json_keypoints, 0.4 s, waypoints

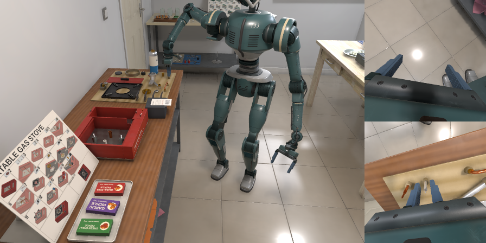R 125 -529 847, 0 0 -100, 90 44 0, 24. L 224 370 468, 51 -17 -84, -35 -94 -2, 110. Base. Camera 1644 580 1618, -71 -47 -53, -55 84 -1
{"right": {"points": [125.0, -529.2, 967.0, 104.6, -538.8, 847.0, 144.5, -519.1, 846.9]}, "left": {"points": [162.7, 390.2, 569.5, 201.4, 309.2, 466.7, 246.3, 431.1, 469.7]}, "base": [0.0, 0.0, 0.000]}

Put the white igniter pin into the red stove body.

{"right": {"points": [125.0, -529.2, 967.0, 115.4, -533.5, 847.0, 133.7, -524.4, 847.0]}, "left": {"points": [162.5, 390.3, 569.4, 201.1, 309.3, 466.6, 246.0, 431.3, 469.5]}}
